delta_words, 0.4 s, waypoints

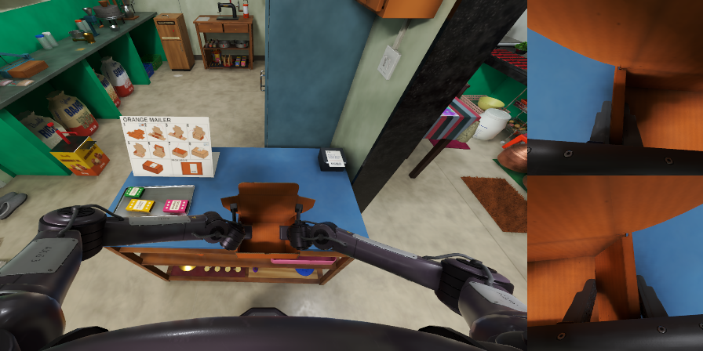R 113 747 328, 0 89 46, 100 1 -2, 47. L -98 751 340, 0 86 51, 100 1 -2, 9. Base. Head 0 50. Camera 1579, 0 77 64, 100 0 0

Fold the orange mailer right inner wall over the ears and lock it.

R right 10 up 2 away 7 tipaway 2 tipright 1 close 40 L right 0 tipaway 0 close 9 B500500500
